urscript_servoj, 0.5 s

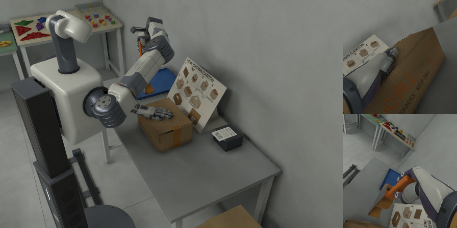R joints 111 -10 -110 52 -42 47 160, 585 229 400, -4 11 -99, 34 94 8, 17, tips 14 29 124, 24 60 125, 7 61 125, -10 43 56, -22 42 51. L joints 8 24 -38 106 40 -35 -15, 474 -3 67, 26 -37 -89, -59 67 -45, 28, tips 50 -106 74, 27 -143 97, 4 -153 102, -18 -145 98, -40 -123 85. Torso joints 742. Base. Camera -411 -1052 1154, 56 58 -59, 73 -69 0
servoj([1.9340, -0.1660, -1.9114, 0.8989, -0.7388, 0.8199, 2.7982]) # right
rq_move(211) # right
set_thumb([0.014, 0.029, 0.124]) # right
set_index([0.024, 0.060, 0.125]) # right
set_middle([0.007, 0.061, 0.125]) # right
set_ring([-0.010, 0.043, 0.056]) # right
set_little([-0.022, 0.042, 0.051]) # right
servoj([0.1360, 0.4204, -0.6598, 1.8569, 0.6994, -0.6029, -0.2672]) # left
rq_move(182) # left
set_thumb([0.050, -0.106, 0.074]) # left
set_index([0.027, -0.143, 0.097]) # left
set_middle([0.004, -0.153, 0.102]) # left
set_ring([-0.018, -0.145, 0.098]) # left
set_little([-0.040, -0.123, 0.085]) # left
set_torso([0.742])
set_base([0.000, 0.000, 0.0000])

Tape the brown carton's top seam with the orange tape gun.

servoj([1.8188, -0.0233, -1.8997, 1.1310, -0.9336, 0.6370, 2.8659]) # right
rq_move(250) # right
set_thumb([0.019, 0.067, 0.106]) # right
set_index([0.021, 0.045, 0.120]) # right
set_middle([0.005, 0.043, 0.116]) # right
set_ring([-0.011, 0.042, 0.056]) # right
set_little([-0.021, 0.042, 0.051]) # right
servoj([0.1460, 0.4143, -0.6701, 1.8263, 0.7002, -0.6441, -0.2590]) # left
rq_move(188) # left
set_thumb([0.049, -0.105, 0.075]) # left
set_index([0.027, -0.143, 0.099]) # left
set_middle([0.004, -0.150, 0.107]) # left
set_ring([-0.017, -0.134, 0.108]) # left
set_little([-0.040, -0.121, 0.089]) # left
set_base([0.000, 0.000, 0.0003])
